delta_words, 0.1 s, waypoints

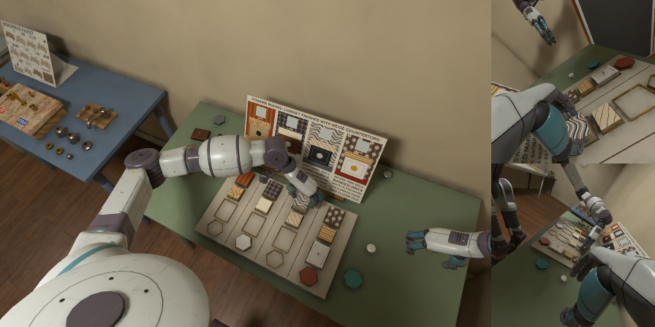R 411 940 235, 1 100 -1, -83 1 55, 70, tips 22 12 153, 34 103 155, 9 103 154. L 83 1075 498, 0 100 0, -87 0 49, 50, tips 21 -23 153, 33 -93 155, 9 -93 155. Base. Camera 1143, -11 84 53, 99 13 0

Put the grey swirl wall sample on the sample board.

R left 1 open 1t500500500i500501500m500500500 L down 8 tipaway 0 close 14t502472494i499515497m500514496 B499499500
